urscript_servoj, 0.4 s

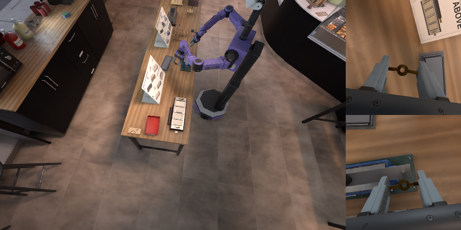R joints 99 39 67 108 50 62 40, 555 -92 156, 44 18 -88, 37 -93 0, 49. L joints 93 47 77 96 34 109 102, 566 284 173, 18 37 -91, 98 -11 15, 49. Torso joints 824. Base. Camera 82 1353 1367, 17 -38 -91, -88 -47 4
servoj([1.7304, 0.6877, 1.1665, 1.8829, 0.8707, 1.0868, 0.7015]) # right
rq_move(122) # right
servoj([1.6256, 0.8124, 1.3489, 1.6749, 0.5944, 1.8980, 1.7796]) # left
rq_move(122) # left
set_torso([0.824])
set_base([0.000, 0.000, 0.0000])

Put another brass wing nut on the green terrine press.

servoj([1.7282, 0.6897, 1.1655, 1.8839, 0.8678, 1.0841, 0.7033]) # right
rq_move(149) # right
servoj([1.6957, 0.6050, 1.2917, 1.8203, 0.5968, 2.0694, 1.7894]) # left
rq_move(149) # left
set_base([0.000, 0.000, -0.0002])
